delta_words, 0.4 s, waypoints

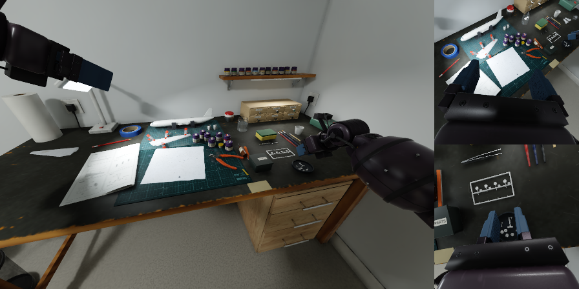R 344 317 470, -10 77 63, 99 0 16, 30. L -262 32 328, 39 50 78, 85 13 -51, 94. Camera 387, 0 52 85, 100 0 0

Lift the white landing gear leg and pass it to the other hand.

R right 1 down 46 near 15 cw 1 close 6 L right 0
